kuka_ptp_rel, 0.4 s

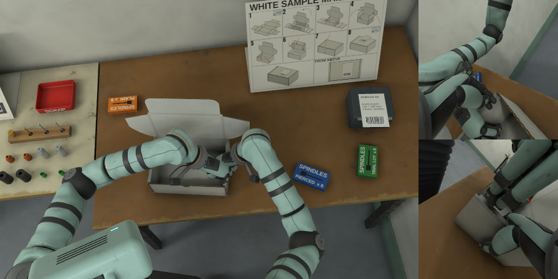R joints 51 34 -24 92 109 -109 -13, 516 -121 19, 1 -7 -100, -1 100 -7, 5, tips 13 32 103, 17 49 104, 4 50 104. L joints 75 21 -50 90 100 -81 4, 463 -116 93, 0 -7 -100, 3 100 -7, 0, tips 11 -50 99, 17 -38 102, 4 -34 100. Torso joints 185. Base. Camera 80 -236 1189, 41 14 -90, 14 -99 -9

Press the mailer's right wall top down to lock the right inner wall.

R: PTP_REL {A1 0.09, A2 -0.08, A3 0.01, A4 -0.31, A5 0.00, A6 -0.01, A7 -0.17}
R: GRIP(0.0)
R: SET_thumb({thumb_x 0.8, thumb_y 1.6, thumb_z -0.7})
L: PTP_REL {A1 -1.32, A2 -0.32, A3 -0.39, A4 -0.54, A5 -1.10, A6 0.88, A7 -1.36}
L: SET_thumb({thumb_x -2.3, thumb_y 10.2, thumb_z 8.6})
L: SET_index({index_x 1.6, index_y -7.6, index_z 2.9})
L: SET_middle({middle_x -0.5, middle_y -3.8, middle_z 1.0})
